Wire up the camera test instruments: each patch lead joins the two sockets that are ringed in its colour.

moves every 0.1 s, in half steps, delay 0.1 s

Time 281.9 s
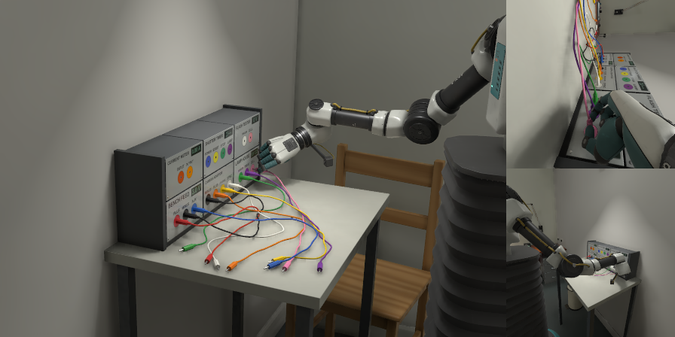C517 R508635700424562519465486407001t517534606i519557608m507544564r490543556l478541551e618589675

hold
Rt501509496i501491495
R498496499t501513493i502487492
R496494502t501515492i502486491
R493494502
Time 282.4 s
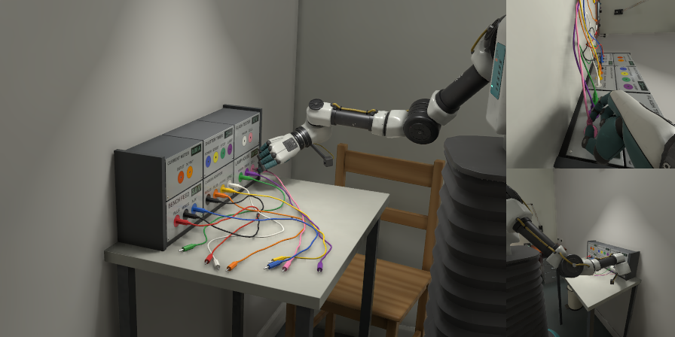C517 R508635700424563519465486407001t517534606i519557608m507545563r490543556l478541551e618589675

R490494503l501501500
hold
R494496501
hold
hold
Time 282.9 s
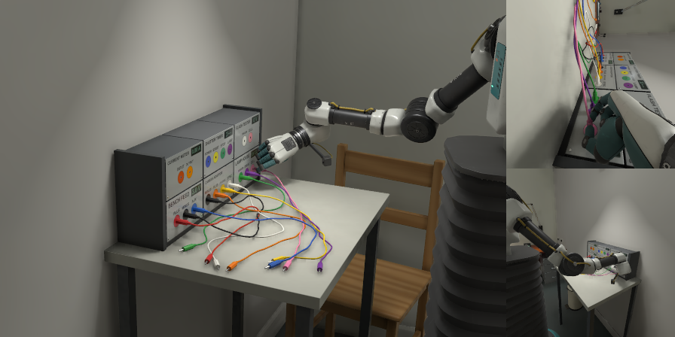C517 R507635701424563519465486407001t517535606i519557608m507545563r490543556l478542551e616588675

R500496497t501510496i501490495
R502496497t500502499i500497499
R506496495t500498500i500501500
R513498493t500496501i500503499
R524500486i500503500
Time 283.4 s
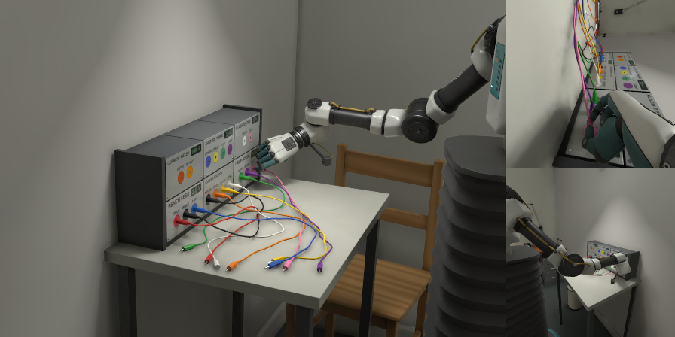C517 R508635701424562519465486407003t517533606i519558608m507545563r490543556l478542551e618589675

R532500482t500505500i499500500m499498512r500497510l500497509
R531500483t500506499i499500500
R521498489
Rt500503500m500501502
hold
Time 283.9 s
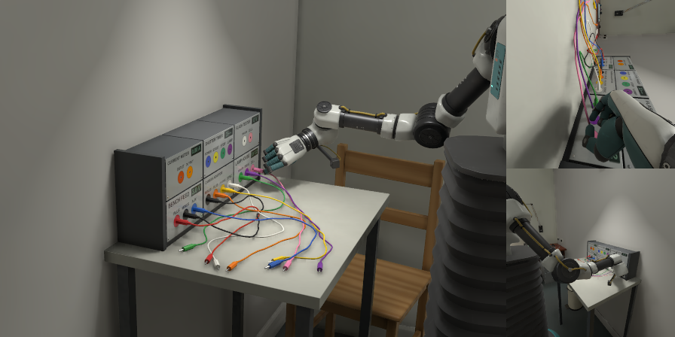C517 R514636698424562519465486407000t517537606i518560608m506543574r490540566l478539560e626592676

hold
R498496499t500502500
R497496498t500503500
R496496499t500503500
R492496501t500504500
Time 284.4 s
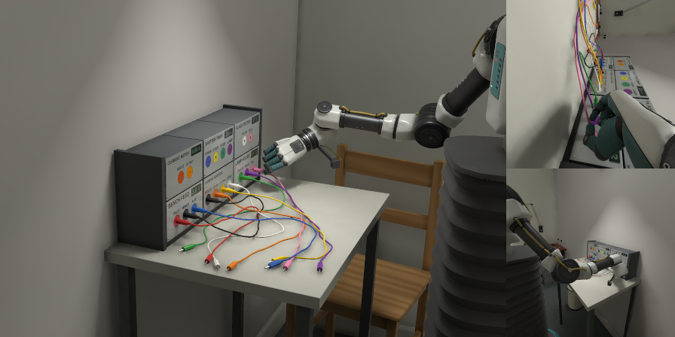C517 R513636698424562519465486407000t517540607i518560608m506544574r490540566l478539560e625592676

R488494503t500503500
R485492503t499502500
R480494502t498501501
R478494503
R478494503502500501500
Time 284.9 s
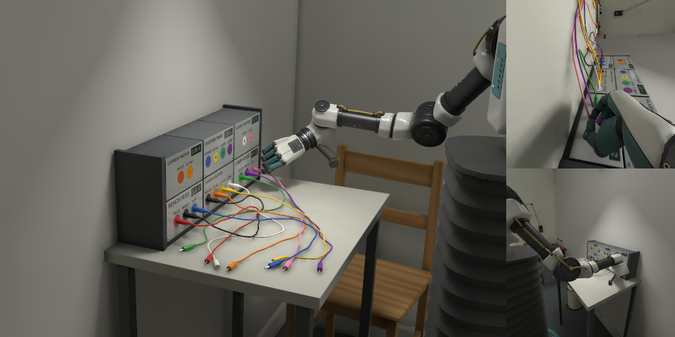C517 R512636699424563519465486407000t520546604i518560608m506544574r490540566l478539560e622591675

R478494503t497499503
Ri500499500
Rt497496502i501498499l501500499
Rt497497502i501496498m500500498r500500498l501500498
R480494500m500500497r500500497l501500497
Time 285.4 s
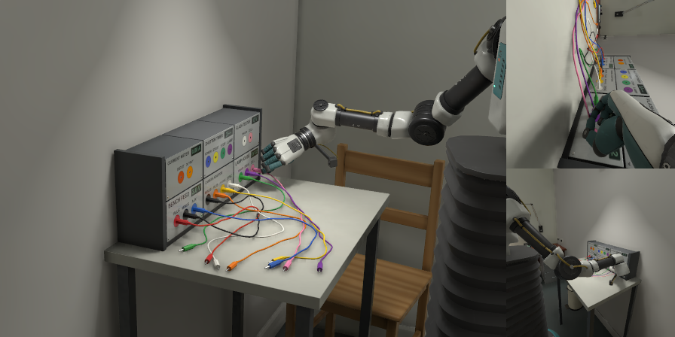C517 R511636699424563518466486407000t522546601i519560607m506544573r490540566l479539559e621590675

R482494501t496499503m500500497r500500497
R483496502i500496499m500500497r500500497l500500498
R484496505
R484494505t496501502i500495498m500500498r500501498l500501498
hold
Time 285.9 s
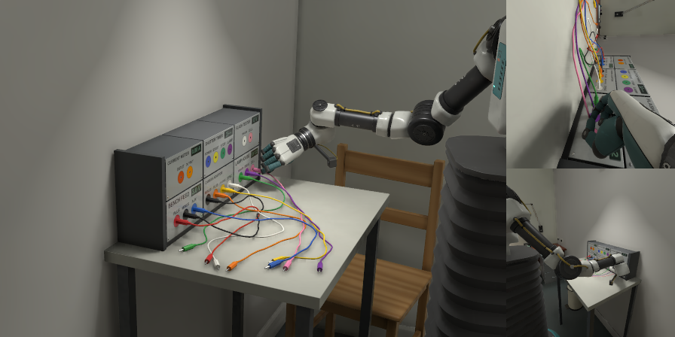C517 R511636699424562518466486407000t521546601i518559607m506544569r490540562l479539556e620590675

R490502503t498501502i501495498m500500498r500501498l500501498
R493506499i501494498m500500498
R495508496t500499503i501497500r500501498
Rt500497503i500499500r499500500
R496506499m500500501r500500501l500500501
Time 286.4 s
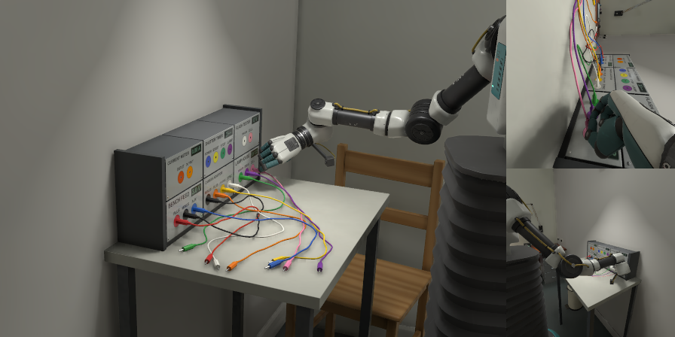C517 R509635700424562519466486407000t518546602i519558606m506544567r490542559l479541554e619590675

R497504500
hold
R498504499m500500502r500499501l501499501
Rt501499503i501497499m500500501
Rt501500502
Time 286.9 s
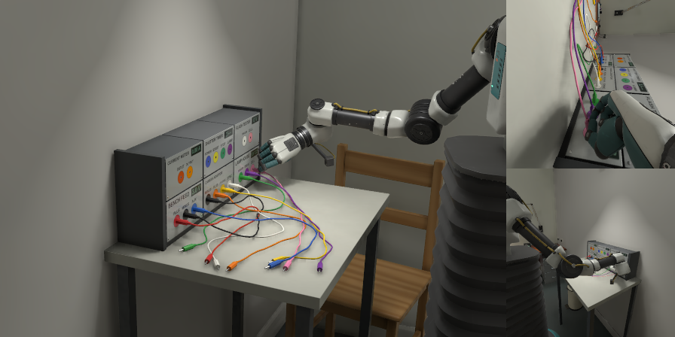C517 R509635700424562519466486407000t518546602i519558607m506544569r490541561l479540555e619590675

Ri501496499m500500499r500501499l500501499
R497502500t501501501
R499500502i501495497m500500499r500501498
R497500500t501502501i501494497m500500498l500500499
R497498500t501503501
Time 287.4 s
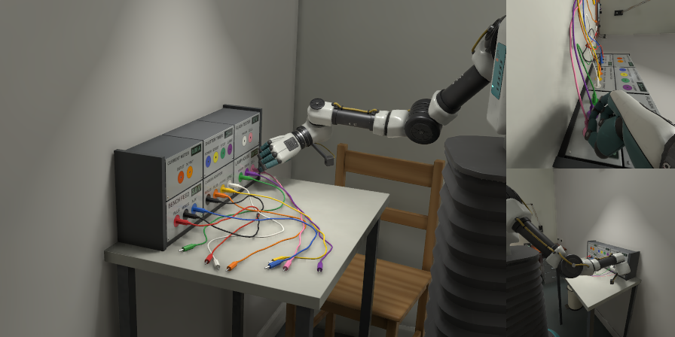C517 R509635700424562519466486407000t518546602i519558607m506544567r490542559l478541554e619589675

R499498502t501503500i501493496m500501498r499500499l500500499
R500500503t501504499i501493496r499500498l500501499
R500504503i501492496r500501498l500501498
R499506502t501505498m500500499
R500504500i501491495m500500498r500501499
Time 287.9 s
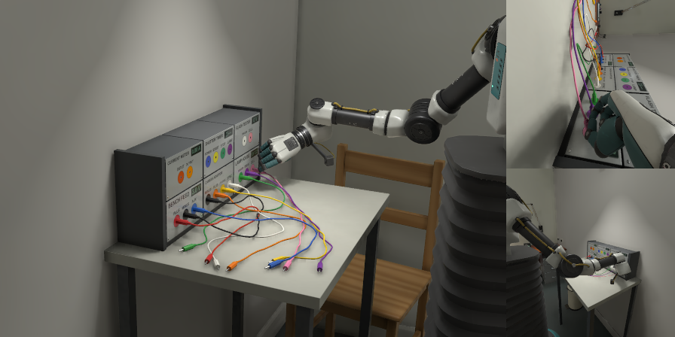C517 R509635700424562519466486407000t518547602i519558607m506545565r490543557l478541552e619589676

R498502499
Rr500500499l500500499
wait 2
R501502498t501504499i502492496
Rt500497501i500497498m500499504r500499502l501498502
R505502496t499488504i499502501m500500506r500498507l501499505
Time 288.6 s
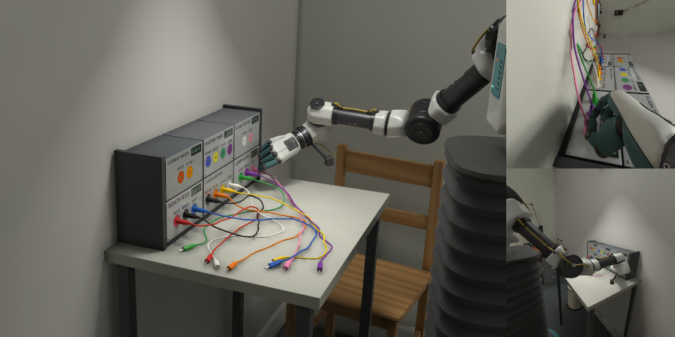C517 R509635700424562519466486407000t518547602i519558607m506545563r490543556l478541551e619589675

R509502495t500486505i499504501m500498508r500498509l501499505
R517502491t500486505m500500504
R524504486t501499503i501496500m500500505l500499504
R521500486t500499500i500495500
R514496488t500499499i500495500r500500501
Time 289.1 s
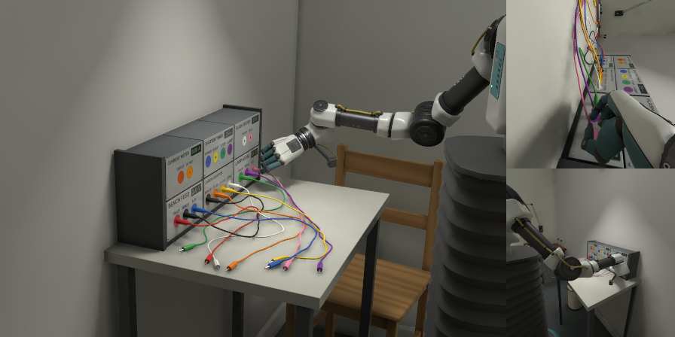C517 R512636698424562519465486407001t518534607i519558608m506543573r490540565l479539558e625592676

R506494492i500495500
R504498495t500499500i501495500
Rt500501500i500499500
R498496499t501506498i501497497m500500499r500500498l501500499
Rt500505500i501495499m500500501r499500500l501500500
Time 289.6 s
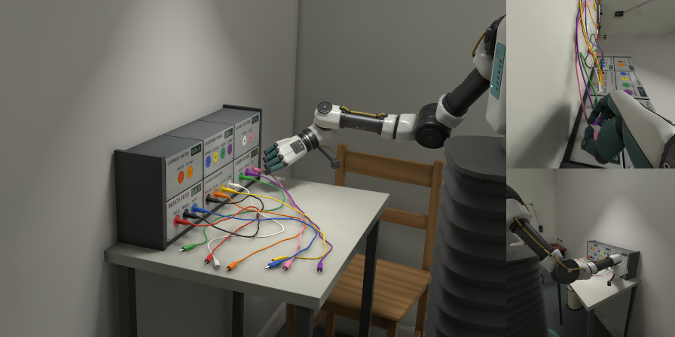C517 R513636698424562519466486407000t518533606i519553608m506543574r490540566l478539559e626592676

R496494499t500504501i500496500
R493496502t500503501i500497500m500500501r500500501l500500501
R488494503t499504500i500497499
R484494505t500501499i501498499
R478492506t500505497i501494496m500500498r500500498l500500498
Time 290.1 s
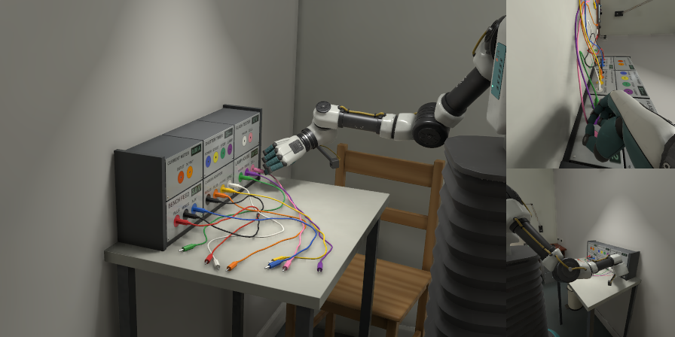C517 R513636698424563519466486407000t518538606i519550608m506543575r490540566l479539560e623592675

R477494507t501510495i502490494m500500497r500500497
R475492509t500512495i502489494m500500497r500500497l501500497
Rm500500497r500500497
Rt501511495m500500497r500500497l501501497
Rm500500497r500500497
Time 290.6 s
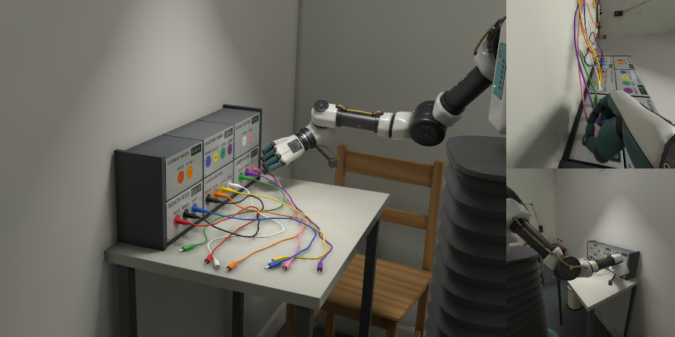C517 R511635699424563519466486407000t518538605i520550607m507543571r490540562l479539556e621590675

Rm500500497r500500497l500500498
Rm500500497r500501497l500500498
R489498504t500510496i501491495m500500499r500500499
R498498499t500504498i500499498m500500502r500500502l500500502
R504500495t499497501i498508501m500500506r499501505l500499506
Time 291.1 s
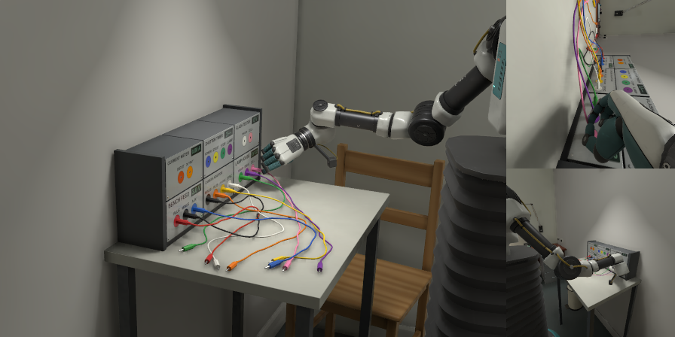C517 R511636699424562519465486407000t518538605i520550607m507543567r490540559l479540554e622591675

R506500495t499495501i498511501m500500506r500500506
R505494496t499493502i498512502m500500502r500500504
R507488498i499505501m499500502r500500502l500500502
R510476497503498500500t500499500r500500501
R514466498505494496500m500500502
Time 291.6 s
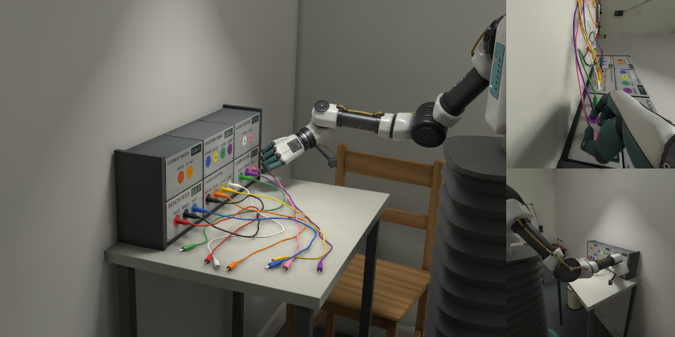C517 R512634698424562519466487407006t517532606i518562608m506543573r490540566l478539560e625592676

R517458498509486495500t500499500i500501500
R520458498516480492500
R522466494520476490500
R523478490523472490500
R523488490524470488500
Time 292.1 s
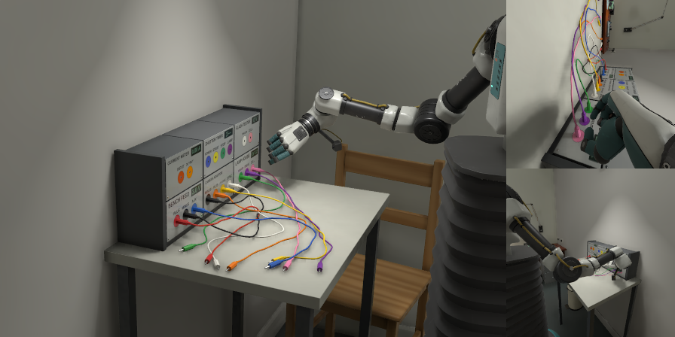C517 R517627698426565515482502402007t517531606i518563608m506543574r490540566l478539560e626589679

R523492490524468488500
R521494489525468487500
R521498489525470487500
R521498489525470487500
R521500489523470487500
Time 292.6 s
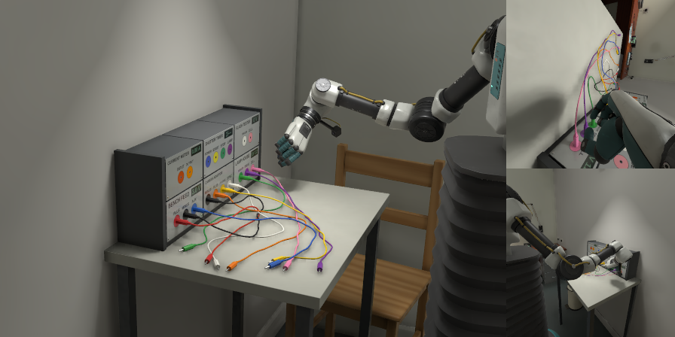C517 R522627696429570510509524403007t517531606i518563608m506543574r490540566l478539560e622589678

R521500489523470487500
R521502489525470487500
R521504489525468487500
R523506490525470487500
R523506490524470488500
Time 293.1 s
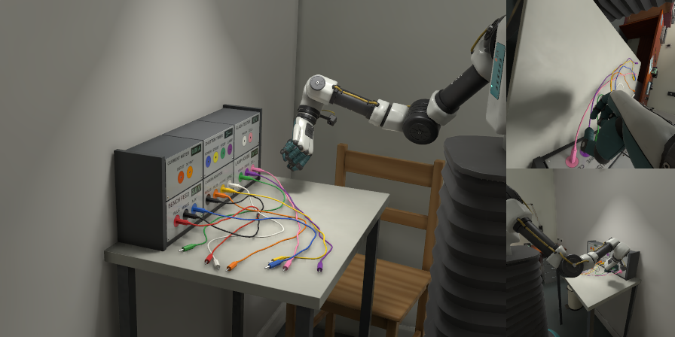C517 R528629693435576507537540416007t517531606i518563608m506543574r490540566l478539560e617590674

R521506489524470488500
R523506487524470488500
R523508487525470487500
R523512490525470487500
R520512490523472487500
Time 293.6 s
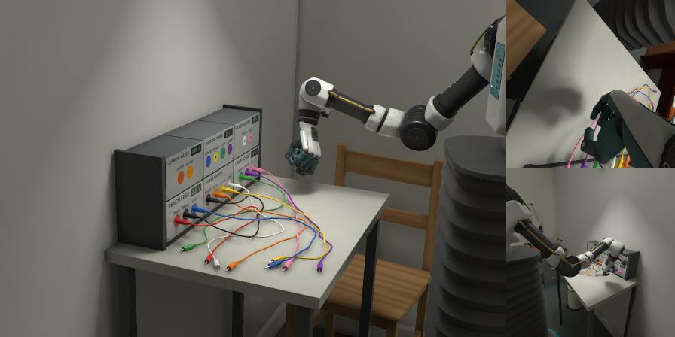C517 R533632691441580507561550439007t517531606i518563608m506543574r490540566l478539560e614593667

R516508492517478491500
R512504494512486494500
R508502496508492496500
R505500496504496498500
hold
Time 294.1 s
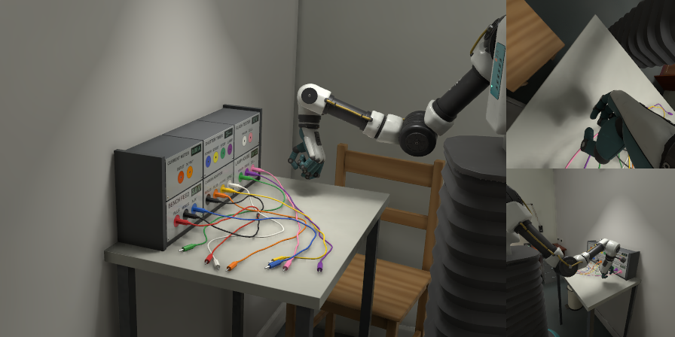C517 R536634690444583508571552452007t517531606i518563608m506543574r490540566l478539560e613595662

hold
B501502500
B503509502
B505518503
B508529505
B512538507
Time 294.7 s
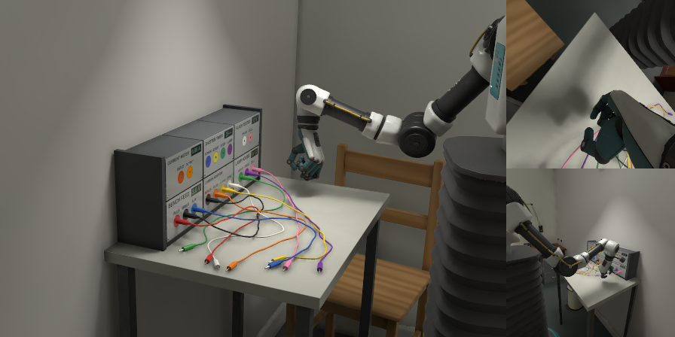C517 R534634686444582508571552453007t517531606i518563608m506543574r490540566l478539560e609595655

B515547509
B516554510
B518560511
B519564512
B521568512
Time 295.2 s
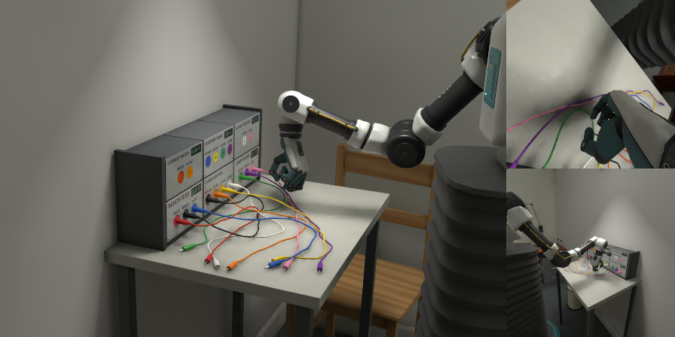C517 R518634656444583506572552455007t517531606i518563608m506543574r490540566l478539560e594595628

B520569512
B521570513
B520568513
B520566512
B518560511
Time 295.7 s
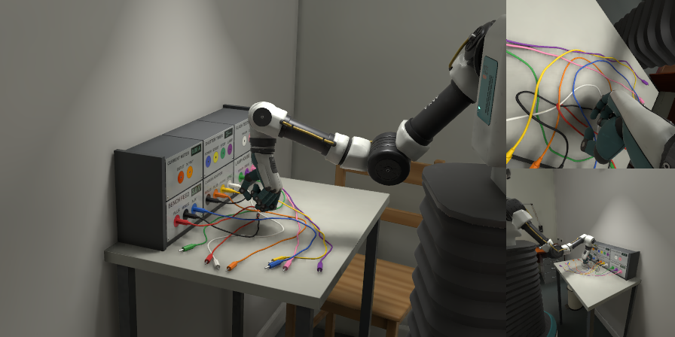C517 R499634617444583504574552459007t517531606i518563608m506543574r490540566l478539560e577595592

B516555510
B514548509
B512541507
B510531506
B506521504
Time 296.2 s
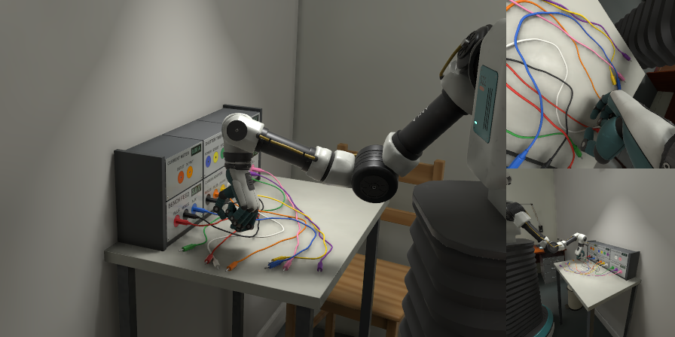C517 R487634588444583502576552461007t517531606i518563608m506543574r490540566l478539560e567595569

B503511502
hold
hold
hold
hold
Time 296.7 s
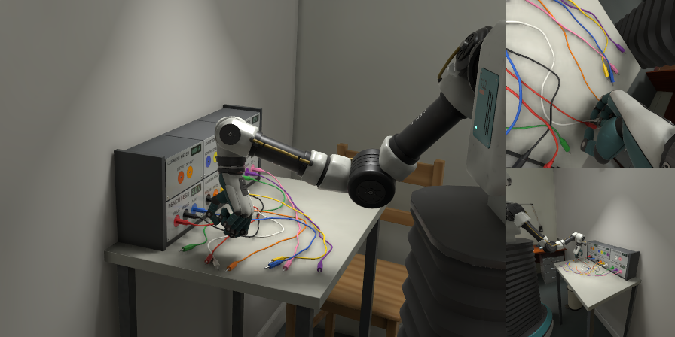C517 R486634585444583501576552461007t517531606i518563608m506543574r490540566l478539560e565595566

hold
hold
hold
hold
hold
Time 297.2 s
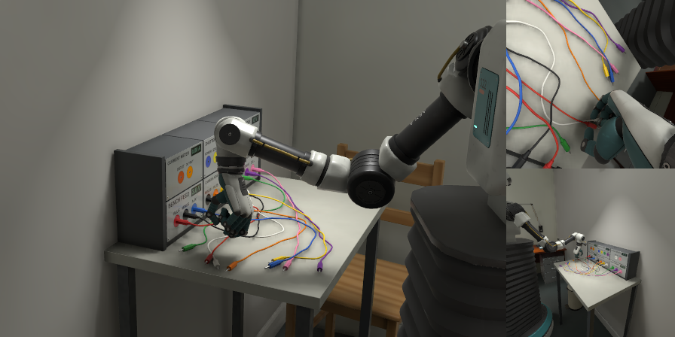C517 R485634584444583501576552461007t517531606i518563608m506543574r490540566l478539560e565595565

hold
R503496500501504498500t500501500i500499499
R504494498501512498500t500503499i500496498m500500499r500500499l501500499
R506494499504522498500t500501500i500499500m500501500r500500501l501500500
R509494502505528496500t500503499i500497499m500500499r500500499l500500499
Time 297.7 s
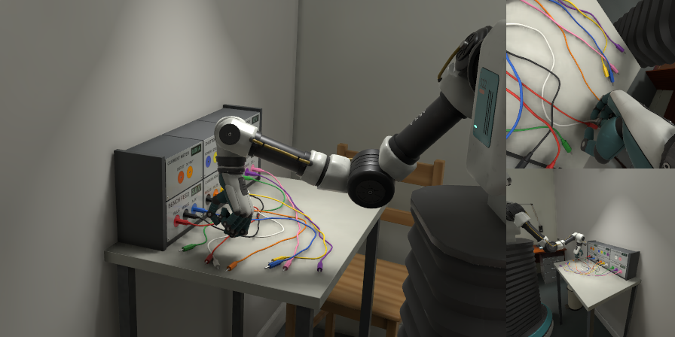C517 R486633584444583505574552458005t517532606i518561607m506543574r490540565l479539560e565595565

R511496506506534495500t500500501i500501501m500500501r500500501l500501500
R511494506506538495500l500501500
R511494506506542495500
R511494506506542495500
R509496507505542494500l500499500
